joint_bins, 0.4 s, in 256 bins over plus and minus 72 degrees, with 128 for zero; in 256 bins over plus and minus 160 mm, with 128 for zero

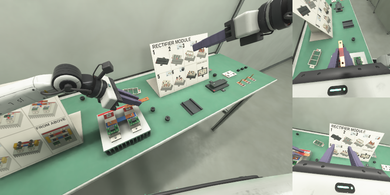R joints 134 77 -109 119 -91 58 26, 529 -287 317, 74 27 -62, 34 -94 0, 56. L joints 77 42 -79 115 -98 51 0, 456 -16 123, 22 -67 -71, -95 -31 0, 19. Torso joints 385. Base. Camera 149 -12 474, 67 -10 -73, -15 -99 0

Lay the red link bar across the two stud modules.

128 128 128 128 128 128 128 111 122 153 134 135 147 129 103 17 128 128 128 128
